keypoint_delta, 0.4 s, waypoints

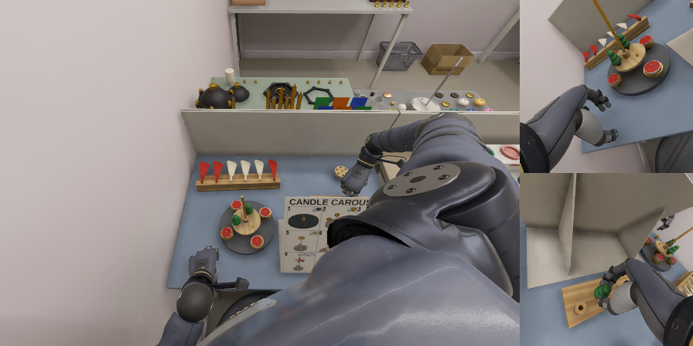R 359 748 401, 12 98 -12, -70 0 -71, 18, tips 15 29 124, 24 62 125, 7 63 125, -10 40 61, -21 40 55. L -140 727 145, 0 100 0, 18 0 -98, 44, tips 15 -17 125, 24 -76 126, 6 -76 125, -10 -40 66, -22 -39 59. Base. Head -35 55. Camera 1575, 0 82 57, 100 0 0

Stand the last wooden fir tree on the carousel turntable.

R496428506487499479502499508t501512497i499494498m500495498r500500497l500501497 L500500500501500495499500504t500500500i500500500m500499500r500500499l500500500 B500500500 E501500
